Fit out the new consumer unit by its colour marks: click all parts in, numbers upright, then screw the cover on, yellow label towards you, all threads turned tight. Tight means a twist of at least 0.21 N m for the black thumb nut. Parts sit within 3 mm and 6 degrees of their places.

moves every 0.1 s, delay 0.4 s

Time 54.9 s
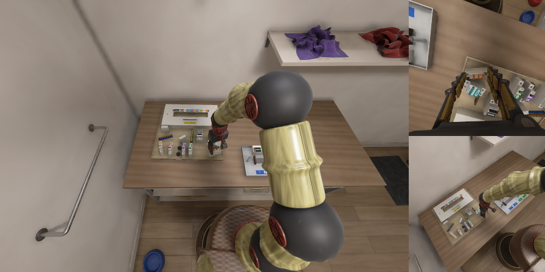C557 R518708360500600500406500466056e534552300

R501516499
R501515499
R501510500
R501504499
hold
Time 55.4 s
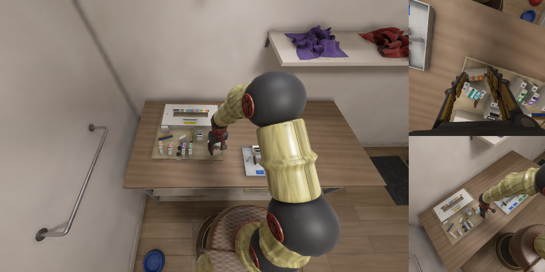C557 R518712360500600500406500466056e533555302

hold
hold
hold
hold
R502499499
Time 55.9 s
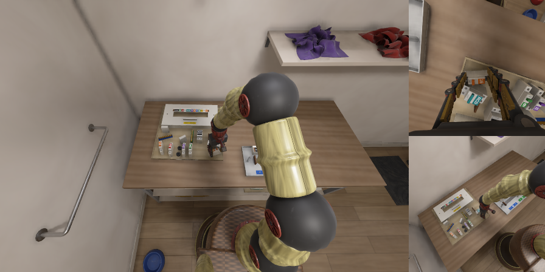C557 R519716360500600500406500466056e533558305

hold
R502498499
hold
R501498499
hold
R501499499500500500477
hold
R501498499
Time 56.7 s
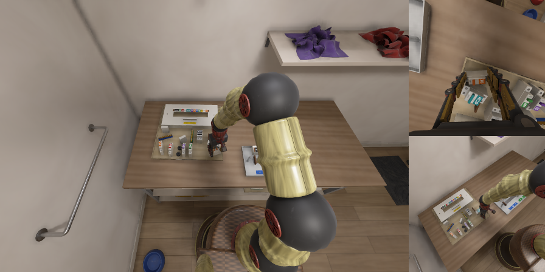C557 R519717360500600500406500466056e533558305

hold
hold
hold
hold
hold
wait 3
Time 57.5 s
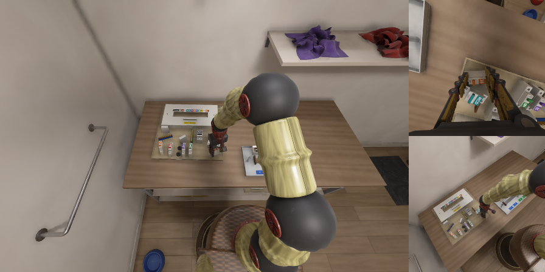C557 R519716360500600500406500466044e533558305

hold
R506489498500503500500
R513477497500507500500
R528461496500516501500
R543452495500524501500
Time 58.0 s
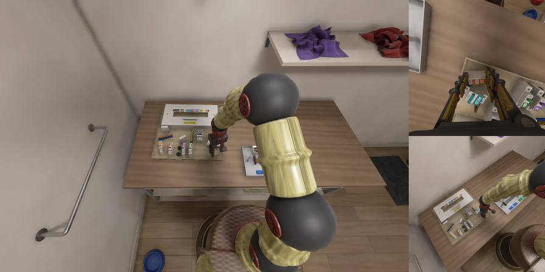C557 R519716360500600500406500466043e533558305

R558453494500532500500
R566463492499538499500
R569479493499540499500
R569491494499540499500
R569499493499541499500
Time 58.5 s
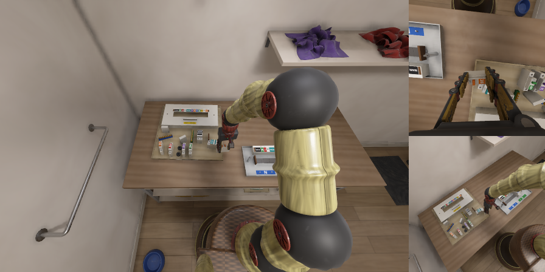C557 R532701359499600501400499491043e541549296

R570499492499541499500
R570499491499540499500
R570499492499540499500
R570502493500541499500
R568507493500540499500
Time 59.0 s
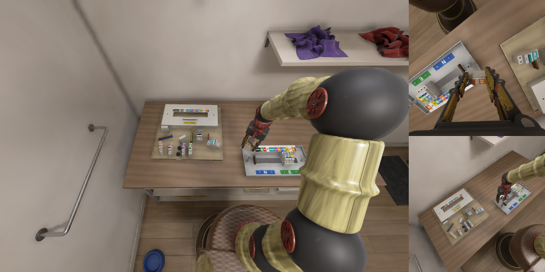C557 R566694356498600500419499559043e555544288

R559520493499534498500
R548531494499527498500
R530532497499518499500
R516523499500510499500
R505510498
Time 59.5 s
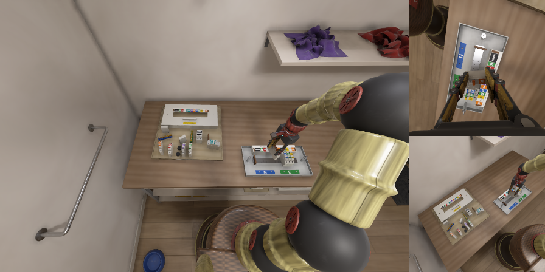C557 R603697352498600500481499598043e574548291

R500502498
hold
hold
hold
hold
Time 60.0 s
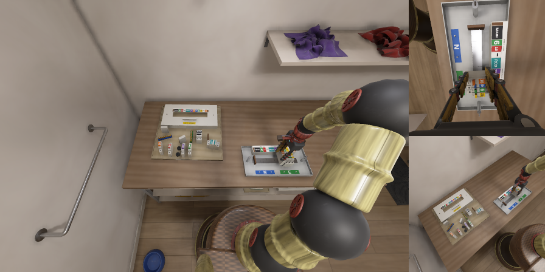C557 R612708351499600499499501600043e580554295

hold
R498498499
hold
hold
hold
R505506501501501499500
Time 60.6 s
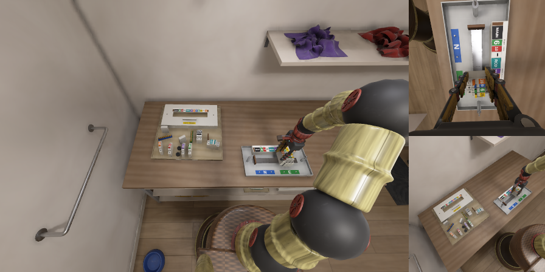C557 R612708351499600499499500600043e580554296

R509514502501501498500
R508517501
R503514499
R500512499
R499512499
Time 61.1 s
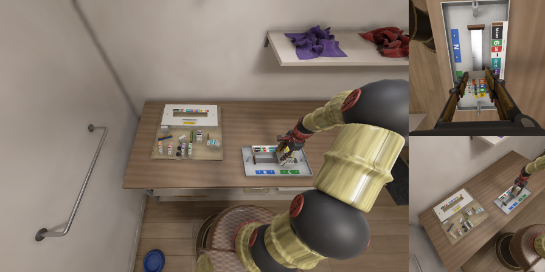C557 R613710352499600500499500600043e582556298

R499513500
R499517500
hold
R499515500
R499505499
